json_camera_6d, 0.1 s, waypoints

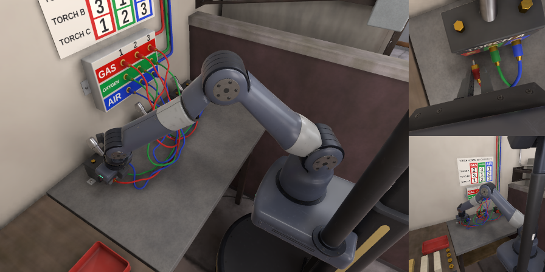R -308 141 876, -34 54 77, 50 -59 63, 15. Base. Camera 748, 3 -73 -69
{"arm": {"position": [-0.308, 0.141, 0.876], "rotation": [-0.797, -0.601, 0.063, 0.497, -0.592, 0.634], "gripper": 0.015}, "base": [0.000, 0.000, 0.000]}

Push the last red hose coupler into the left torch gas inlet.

{"arm": {"position": [-0.312, 0.140, 0.878], "rotation": [-0.803, -0.593, 0.062, 0.487, -0.592, 0.642], "gripper": 0.000}, "base": [0.000, 0.000, 0.000]}
